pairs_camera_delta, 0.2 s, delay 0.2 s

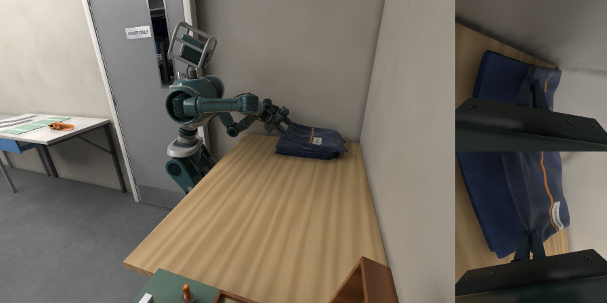R 335 -105 1366, 77 61 19, 60 -58 -56, 7. L 408 -177 1515, 79 54 30, 60 -57 -56, 7. Base. Camera 1402, -6 -91 -40

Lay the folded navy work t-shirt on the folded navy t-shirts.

R: position x=-15 y=+18 z=+16 rotation rx=+0.5 ry=-0.3 rz=+0.8 grip=-1 | L: position x=-15 y=+19 z=+16 rotation rx=+0.1 ry=-0.4 rz=+0.9 grip=-1 | base forward=+0 left=+0 turn_left=+0.0
